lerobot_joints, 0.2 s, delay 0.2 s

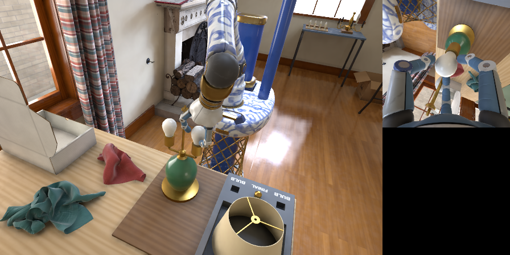R joints 10 35 30 81 -24 89 42, 502 25 289, -29 -23 -93, 91 -36 -19, 49, tips 0 -33 146, 28 16 146, -28 16 146. Torso joints 553. Base. Camera 1039 201 704, -76 -29 -58, -40 91 7
{"j1.pos": 10.4, "j2.pos": 35.2, "j3.pos": 29.8, "j4.pos": 81.3, "j5.pos": -24.3, "j6.pos": 89.2, "j7.pos": 42.3, "grip.pos": 35, "thumb_x.pos": 0.0, "thumb_y.pos": -32.8, "thumb_z.pos": 146.2, "index_x.pos": 28.5, "index_y.pos": 16.4, "index_z.pos": 146.3, "middle_x.pos": -28.1, "middle_y.pos": 16.3, "middle_z.pos": 146.1, "t1.pos": 552.6, "forward.pos": 0.0, "left.pos": 0.0, "turn_left.pos": 0.0}

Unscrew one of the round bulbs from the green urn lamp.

{"j1.pos": 10.3, "j2.pos": 35.1, "j3.pos": 29.9, "j4.pos": 81.4, "j5.pos": -24.5, "j6.pos": 89.2, "j7.pos": 42.2, "grip.pos": 30, "thumb_x.pos": 0.0, "thumb_y.pos": -28.9, "thumb_z.pos": 146.2, "index_x.pos": 25.0, "index_y.pos": 14.8, "index_z.pos": 146.4, "middle_x.pos": -25.5, "middle_y.pos": 14.8, "middle_z.pos": 146.1, "t1.pos": 552.6, "forward.pos": 0.1, "left.pos": 0.0, "turn_left.pos": 0.0}
